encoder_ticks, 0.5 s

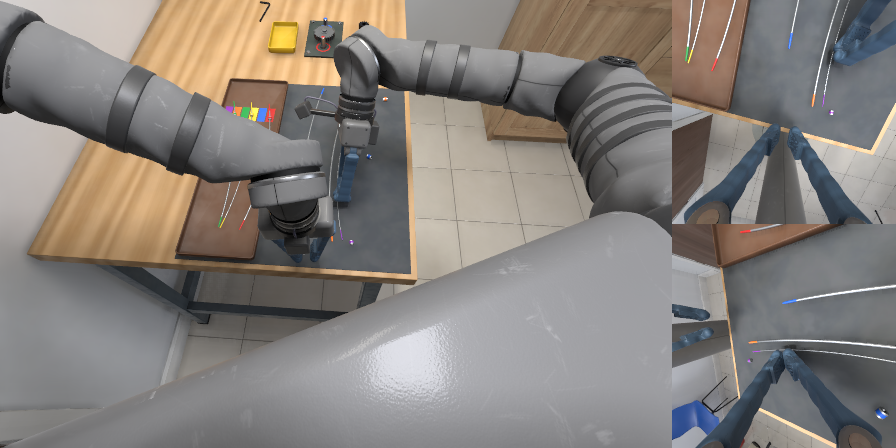R joints 61 45 -77 98 -115 106 -55, 421 -168 28, -39 29 -87, 85 -26 -47, 0. L joints 104 0 -119 120 -116 69 -98, 315 -56 61, 6 -3 -100, -32 -95 1, 13. Camera 80 -23 605, 43 -17 -89, -36 -93 0
2743,2560,1177,3159,737,3250,1422,0,3227,2052,693,3416,733,2830,933,13

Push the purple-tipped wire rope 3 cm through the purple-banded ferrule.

2822,2456,1091,2931,761,3386,1289,0,3169,1949,701,3354,750,2845,967,13
